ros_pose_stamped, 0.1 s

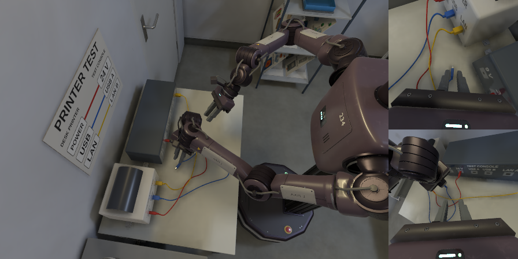R 510 -103 190, 51 47 -72, 38 -87 -30, 26. L 614 58 74, 21 43 -88, 89 -46 -1, 17. Base. Camera 491 409 1027, 7 -47 -88, -99 -15 0
right_pose: {position: {x: 0.5097, y: -0.1030, z: 0.1901}, orientation: {x: -0.918, y: -0.136, z: -0.307, w: 0.210}}
right_gripper: {position: 0.0256}
left_pose: {position: {x: 0.6144, y: 0.0576, z: 0.0736}, orientation: {x: -0.829, y: -0.502, z: -0.208, w: 0.133}}
left_gripper: {position: 0.0172}
base: {forward: 0.0000, left: 0.0000, turn_left: 0.000}

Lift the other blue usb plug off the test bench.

right_pose: {position: {x: 0.5097, y: -0.1020, z: 0.1903}, orientation: {x: -0.918, y: -0.136, z: -0.307, w: 0.210}}
left_pose: {position: {x: 0.6160, y: 0.0616, z: 0.0575}, orientation: {x: -0.827, y: -0.505, z: -0.209, w: 0.129}}
